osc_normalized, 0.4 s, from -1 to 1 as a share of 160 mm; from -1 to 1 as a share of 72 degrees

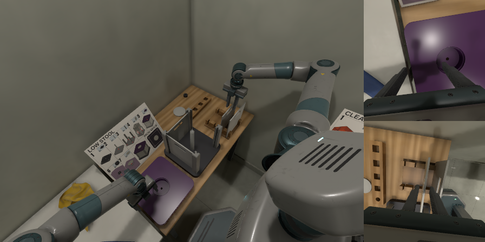R 399 -598 205, 0 0 -100, -100 8 0, 32. L 501 100 95, 0 0 -100, -8 -100 0, 109. Base. Camera 186 161 1018, 39 -48 -79, -81 -58 -5

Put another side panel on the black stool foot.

[-0.001, 0.004, -0.109, 0.000, -0.003, 0.000, 1.00, 0.000, 0.000, 0.000, 0.000, 0.000, 0.000, -0.70, 0.000, 0.000, 0.000]
